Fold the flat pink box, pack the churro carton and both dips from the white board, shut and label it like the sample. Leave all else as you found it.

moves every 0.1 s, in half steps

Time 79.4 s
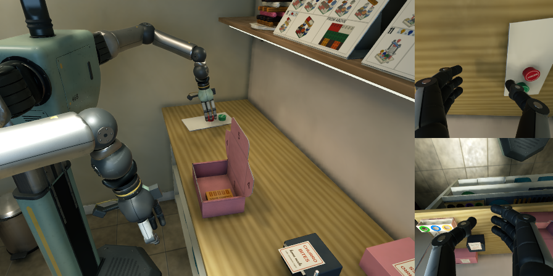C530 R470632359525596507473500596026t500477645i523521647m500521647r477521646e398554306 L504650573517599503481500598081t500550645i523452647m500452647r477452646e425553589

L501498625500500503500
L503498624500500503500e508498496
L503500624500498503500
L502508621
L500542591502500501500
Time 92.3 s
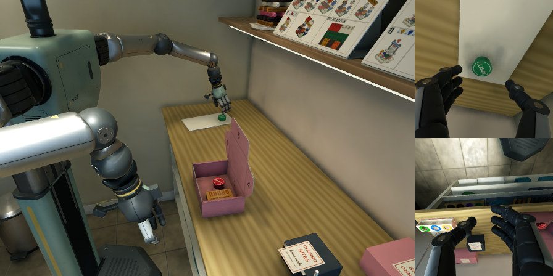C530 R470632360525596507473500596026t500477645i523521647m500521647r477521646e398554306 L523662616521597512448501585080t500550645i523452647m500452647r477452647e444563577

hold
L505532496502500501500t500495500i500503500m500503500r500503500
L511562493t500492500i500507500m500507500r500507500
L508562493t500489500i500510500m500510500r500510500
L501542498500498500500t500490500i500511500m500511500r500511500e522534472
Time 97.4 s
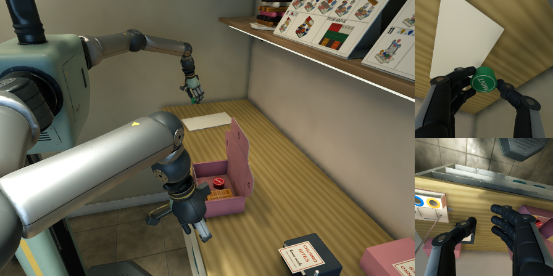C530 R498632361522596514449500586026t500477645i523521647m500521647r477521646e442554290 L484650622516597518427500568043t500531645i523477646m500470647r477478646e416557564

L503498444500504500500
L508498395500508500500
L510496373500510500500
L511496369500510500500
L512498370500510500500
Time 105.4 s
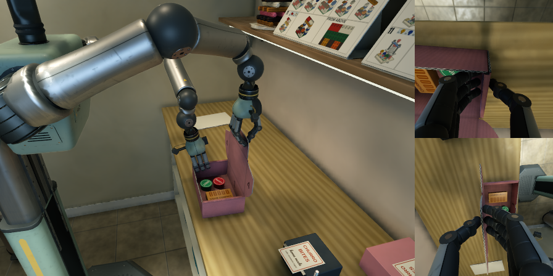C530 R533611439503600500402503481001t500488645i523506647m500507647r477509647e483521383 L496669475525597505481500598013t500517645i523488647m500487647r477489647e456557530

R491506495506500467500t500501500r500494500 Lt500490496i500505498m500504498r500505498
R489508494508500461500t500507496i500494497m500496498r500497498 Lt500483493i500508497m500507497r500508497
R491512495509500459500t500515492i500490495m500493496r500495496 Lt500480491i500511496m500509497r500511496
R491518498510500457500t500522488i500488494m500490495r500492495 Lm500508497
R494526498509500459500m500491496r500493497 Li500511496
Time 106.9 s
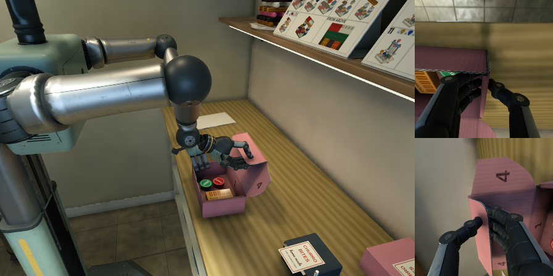C530 R537632440587547517454588492000t500489644i523505647m500506646r477506646e491543375 L496669475525597505481500598005t500512644i523490646m500490645r477490646e456557530

hold
hold
R485490496497500508500t500509496i500493496m500494497r500495497 L498498499t500494497i500504498m500502499r500504498
R475472493496500515500t500501500i500499500m500499500r500499500 Lt500499500i500501500m500501500r500501500
R471460492496500518500t500499500i500501500m500501500r500501500 L500496500t500501500i500499500m500499500r500499500
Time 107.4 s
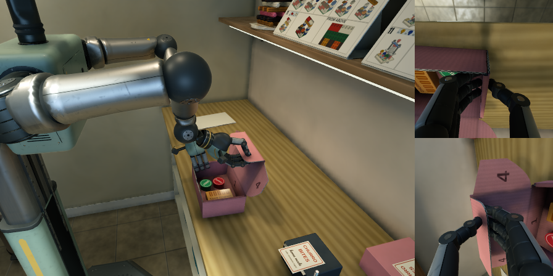C530 R534628439584552517449586491000t500488644i523506647m500506647r477507646e490541373 L496668475525597505481500598007t500514644i523489646m500489646r477490647e456557530

R471460492495500516500 L498494499
R469460494495500516500t500499500i500501500m500501500r500501500 L498494499t500501500i500499500m500499500r500499500
R468462493496500518500t500499500i500501500m500502500r500502500 L498492499i500499500m500499500r500499500
R465464493497500513500t500495500i500505500m500505500r500505500 L499472502t500504500i500495500m500495500r500495500
R463464492498500509500t500490500i500512500m500511500r500510500e488464499 L498452503t500509500i500491500m500492501r500491500e494466508
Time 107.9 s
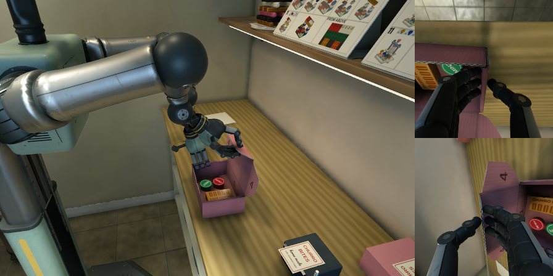C530 R525619437576563516438578488007t500485644i523509647m500510646r477510646e488532368 L497664476525597505481500598013t500517645i523486646m500486646r477486647e456555530

R462464493t500489501i500513500m500512500r500512501e485456509 L498442503t500507500e493460509
R466468489499500504500t500492501e487462497 L498440506498504499500m500495500r500494500e486462517
R486480469505496516500t500497500m500505500 L506448522494526495500m500497500e462470549
R507490449513494533500 L516452538492548491500e437478578
R518492438518492539500r500501500 L521456544490558490500e422482584
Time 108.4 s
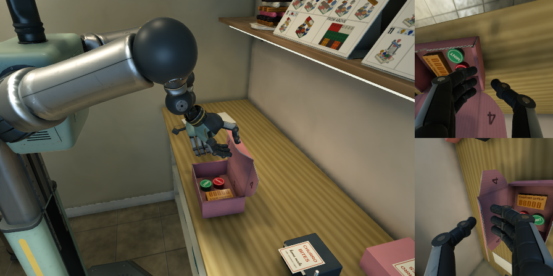C530 R522613429564574521426566490026t500477645i523521647m500520647r477520647e485525354 L499650482529595494505505600025t500522645i523479647m500479646r477479647e447546541

R521492438518488542500m500501500 L523454546489560489500e417484577
R521494438516488541500 L520454549487560487500e422492564
R523494442518488539500 L522454550487560487500
R524504450518490539500 L526460545489560489500
R532512456516490541500 L533462539489560489500
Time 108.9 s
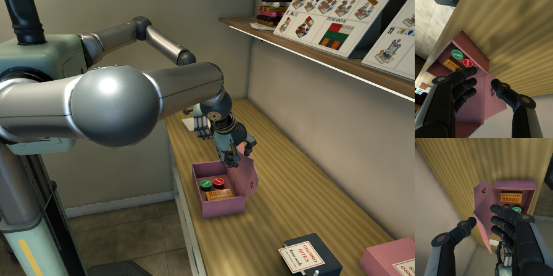C530 R527613415534586538409540490027t500477644i523521647m500521647r477521647e474534321 L505639493529591469553511584026t500522645i523479647m500479646r477479647e428543557

R538524464516490541500 L541464532489562489500
R542536472516490541500 L547468524489560489500
R544542476516490541500 L548470520489560489500e542484469
R542546482516490538500 L549474515489560489500
R535554494514492534500 L546488503489554489500
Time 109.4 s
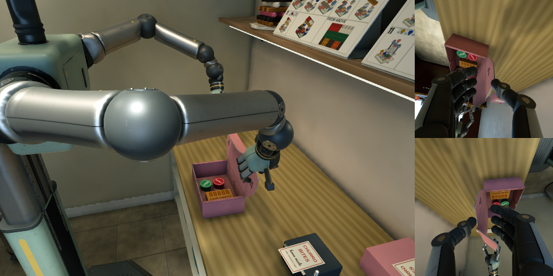C530 R539624408493584554401502483027t500477644i523521647m500521647r477521647e480542326 L519630499512583446593510535026t500522645i523479647m500479646r477479647e435540552

R525558507512494527500 L536506490492542491500
R511538509506496515500 L520508490495526494500
hold
R493496499
hold
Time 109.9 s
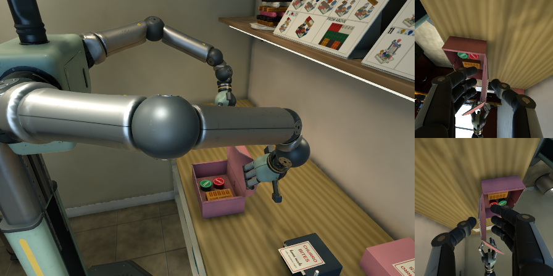C530 R541631410483581557402493480027t500477644i523521647m500521647r477521647e485547335 L523631498506581441598507520026t500522645i523479647m500479646r477479647e443542545

hold
hold
R503502500 L501502498
R503502500 L500502497
R500500500
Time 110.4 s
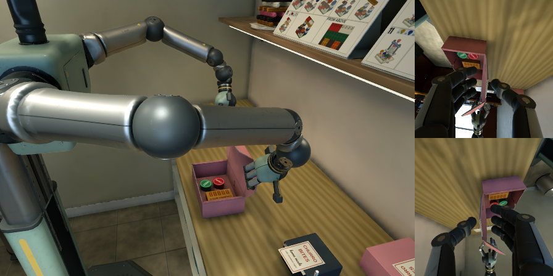C530 R542631410483581557402493481027t500477644i523521647m500521647r477521647e485548336 L523632498506581441598507520026t500522645i523479647m500479646r477479647e443542545

L496498499
hold
hold
R496516515499500504500t500501501i500496500m500498500r500497500 L507536478499498504500t500498500i500502500m500502500r500503500
R495536529499498507500t500504501i500494500m500495500r500494500 L514568460498496509500t500496500i500505500m500504500r500505500
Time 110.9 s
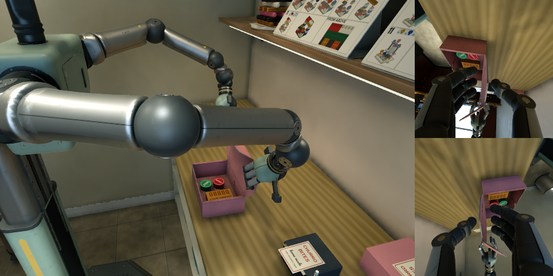C530 R541633412482581556402491480025t500477645i523519647m500520647r477520647e486548338 L524637494504581441597510521024t500522645i523480647m500480646r477480647e445544544

R496546538498498509500t500504500i500494500 L510556467t500496500m500504500r500505500
R499540534498498506500t500505500i500494500m500495500r500494500 L504520488t500496500i500505500m500504500r500505500
R494522523t500506500i500494500m500495500r500494500 L497500498t500496500i500505500m500504500r500505500
R491504508500500500500i500494500m500495500r500494500 L493498499t500496500i500505500m500504500r500505500
R492498501t500505500i500494500m500495500r500494500 L494498498t500496500i500505500m500504500r500505500
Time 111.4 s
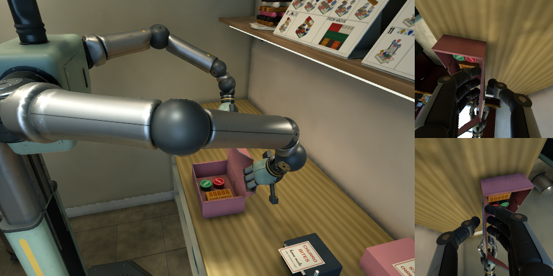C530 R541641418478580555403487479012t500484645i523511647m500514647r477512647e489554346 L525642492504580441597511521014t500517645i523486647m500485646r477487647e448549541

R496500499t500506500i500494500m500495500r500494500 L496500495t500496500i500505500m500504500r500505500
R500502500t500506500i500495500m500495500r500494500 L500502497t500496500i500505500m500504500r500505500
R499502502t500506500m500495500 L498502499499496502500t500496500i500505500m500505500r500505500
R496502502t500501500i500498499m500495500r500498499 L488500496499478504500t500496500i500505500m500505500r500505500
R492502501499504502500t500505498i500496498m500499499r500497498 L476498492499458507500t500496500m500505500r500501500
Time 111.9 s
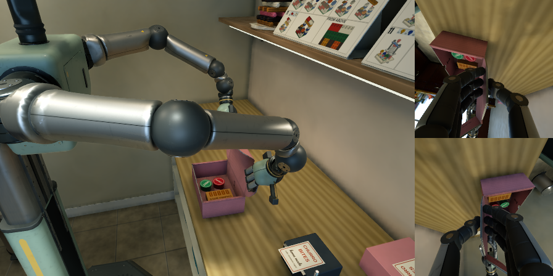C530 R541641418478580555403487480000t500488646i523506647m500507647r477506647e489554347 L524643490509580441594513533002t500512645i523494647m500492647r477493647e446550543

R482502501499522504500t500509495i500493497m500498498r500494497 L471496488498450509500t500499500i500501500m500500499r500502499
R474500500497542508500t500513494i500493497m500497498r500492497 L473496486497448508500t500495498i500502499m500501499r500504498
R470500499498552509500t500512494e472520425 L475496480495446504500t500491496i500504498m500503499r500507497
R470498502499554507500i500495498 L478496476496448499500t500488494i500505497m500504498r500509496
R469498507501554506500r500491496 L480498474495448496500
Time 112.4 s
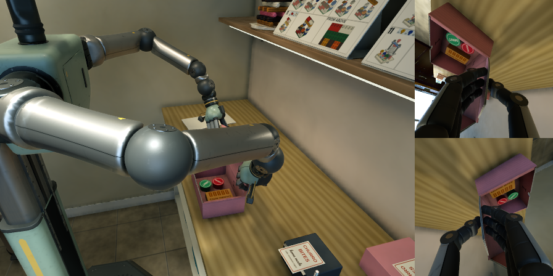C530 R536641418496580559404481520000t500490645i523504646m500506646r477507647e483558330 L518642487534579449567518572000t500511644i523497645m500494645r477493647e431555556

R469500511503552502500 L481498472494448495500m500504498r500509496
R468500515507554501500 L481500470493448492500i500504499m500504499
R466502517507554498500 L480502467494448488500r500508497
R467502520509552495500 L481506465492448484500i500505498
R467504523511554493500 L484508465490448480500e505534496
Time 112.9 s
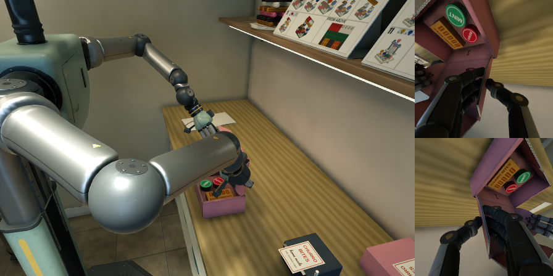C530 R529641421528577558424480562000t500490644i523505647m500506646r477506647e474564316 L514643480562572468526519595000t500511644i523495646m500494646r477495647e424561560

R469506524513554490500 L484512465490450474500
R472506523514550485500e492532497 L481516465491456470500t500489496i500508497r500505498
R471508521516546482500e493538502 L475522473496472469500e501576486
R474508520518540481500i500492497r500493497e494544505 L472526483502490471500e489580489
R472508516518532481500e489554504 L472528491507500472500e481586485
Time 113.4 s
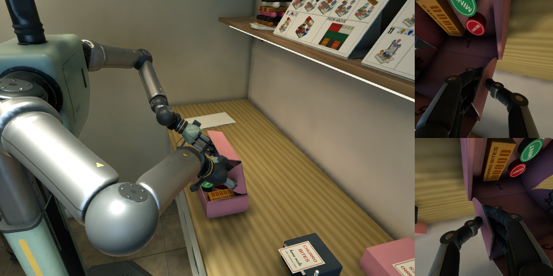C530 R523644426560563549453479586000t500490644i523506648m500507646r477505647e471574315 L509646475585551486504521598000t500511644i523494647m500494646r477496646e424577558

R470512509514518475500e474566495 L475532493508502471500i500510495r500503498e482592478
R469518501511504473500e460576489 L476538492508504471500e480598467
R471522495509500469500t500511496i500490495r500495498e455582496 L478540493511504470500e485588463
R472528493509500466500e454592507 L479544494513504470500
R475530493507498468500e456586517 L484542495515506471500
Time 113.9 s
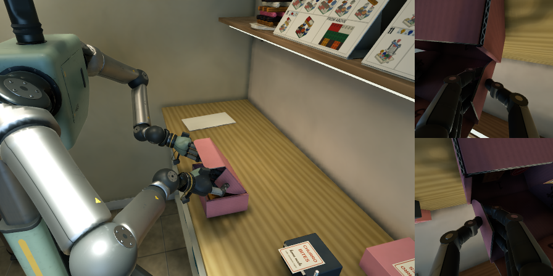C530 R516650425576541550452483586000t500489645i523506648m500507646r477505646e462594314 L503653475595528487510512599000t500510644i523493647m500494646r477495646e419599551

R478532493504496465500e465570519 L487538497515506474500
R479532494503496464500e474556523 L490532497512506481500t500491497i500511494m500506497e488540476
R484526495502496468500 L495520496507504491500e490524487
R487518497500496477500
hold
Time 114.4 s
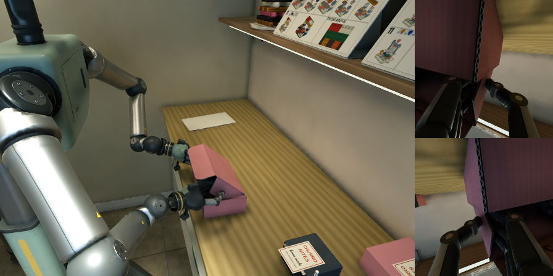C530 R513656423582520553447495584000t500489645i523506647m500506646r477505647e455608319 L502658475598518486513504599000t500510644i523494646m500494646r477494646e417607546

hold
hold
R496498502t500509496i500493497r500496498 Lt500493497i500508496m500505498r500504499
R496498499t500504499i500497499m500499500r500498500 L498500496t500497499i500503499m500502499r500502500
Rt500499500i500501500m500501500r500501500 L496500495500502500500t500501500i500499500m500499500r500499500
R496498499 L495498496
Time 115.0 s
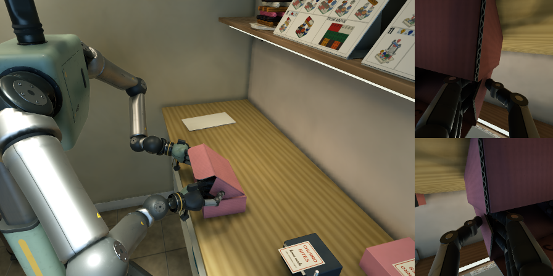C530 R512656423582520553447495584001t500488645i523506648m500507647r477506647e455608319 L501658475597518486513505599000t500511644i523494647m500493646r477493647e416607546

R495498496t500499500i500501500m500501500 Lt500501500i500499500m500499500
R495496496i500501500m500502500r500501500 L497498498i500499500m500499500r500499500
R495496496t500498500i500503500m500503500r500503500 L494498498t500502500i500497500m500497500r500497500
R494498495t500494499i500508499m500507500r500508499 L491496498500498500500t500506500i500492500m500493500r500492500e487508500
R481498492t500490499i500511499m500509500r500511500 L480496497t500511500i500488500m500489500r500489500e474516500
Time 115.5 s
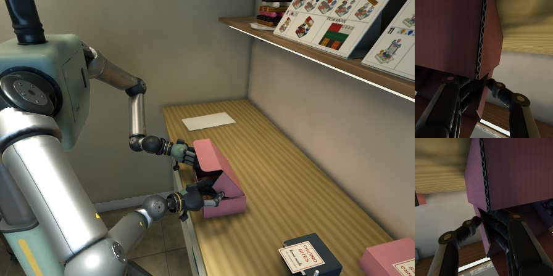C530 R512656422582520554446495584008t500485646i523510647m500510646r477509647e454607318 L500657475597518486513504599007t500515645i523490647m500490646r477490647e415607546

R462494490t500486498i500513499m500512500r500513500 L459494491t500516499i500487500m500487500r500487500e466518501
R431492484t500490499i500511500m500510500r500511500 L421492481501502498500t500517499i500489500m500489501r500489500e436530501
R410490476500500503500t500495500 L391486484501504498500t500507500e400530508
R423490455502496520500t500500501i500503500m500504500 L395478527509510505500t500500501i500496500m500496500r500496500e397472551
R454494439504492534500 L422470571517520511500
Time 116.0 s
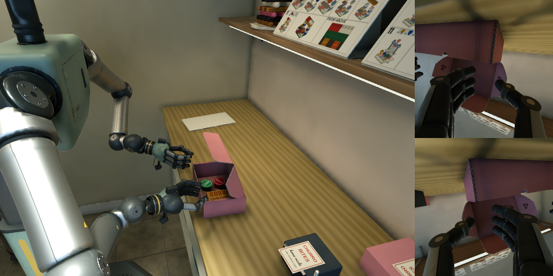C530 R494654416580524555446491583032t500473645i523524647m500523646r477523646e447606311 L479655474597520484516502599036t500530645i523476647m500476647r477476647e395610551

R491500443505488542500 L467456571523532516500t500497500
R520504455506488548500 L506446548530538521500t500498500
R533506465504488546500 L521444529531538522500
R532506479504490544500 L522444514530538521500
R530504488504490541500 L522442504528536519500
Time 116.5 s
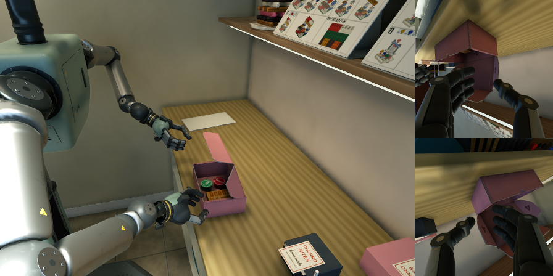C530 R497656405561548563446468577032t500475645i523524646m500524646r477524646e445580295 L478643485584540464545485588034t500527645i523475647m500475646r477475647e383574569

R532502495504490541500 L525444494530536521500
R537504498504490544500 L532450479531536522500
R542506502503488545500 L537452468531538522500
R543508503503488548500e552486531 L543454445533540523500
R545508504503488551500e562490541 L547456420536542525500e687472458
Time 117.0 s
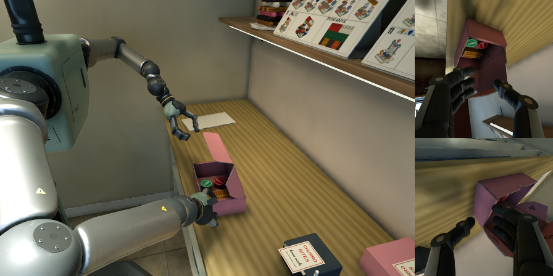C530 R507658405528565570458442570032t500475645i523524646m500524646r477524646e453573298 L486629477557568453578475557034t500527645i523475647m500475646r477475647e398566569

R546510506504486554500e569496554 L550466400534538524500e711462428
R548512507506486558500e580502570 L548486383530532521500e693464402
R538512522505488552500e580512583 L544502372523528516500e673472382
R522514550504490541500 L540510374520522513500
R507518556502492527500 L529512398514516508500
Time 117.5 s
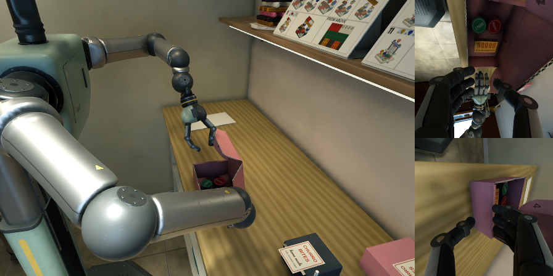C530 R518662411488565575483425563032t500475645i523524646m500524646r477524646e472575316 L499627447530587461594479526034t500527645i523475647m500475646r477475647e446557543

R498520539500496513500 L514514433508508503500
R492524517 L502512471
R493528509 L497504490
R496524505
R495520504 L499500502
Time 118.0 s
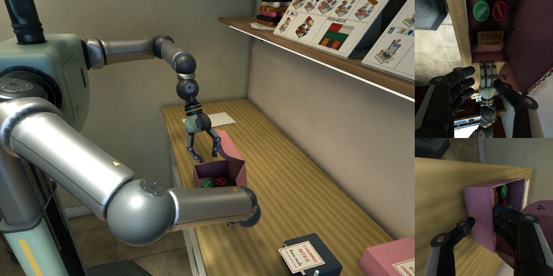C530 R518666416483564575486423562034t500475645i523526646m500527646r477527646e476579323 L501629437527589463595480522034t500527645i523475647m500475646r477475647e454558533

Ri500497500m500497500r500497500
Ri500496500m500495500r500496500
Ri500495500r500495500
Ri500494500m500494500r500494500
Rm500493500r500493500
Ri500493500m500493500 L499498507
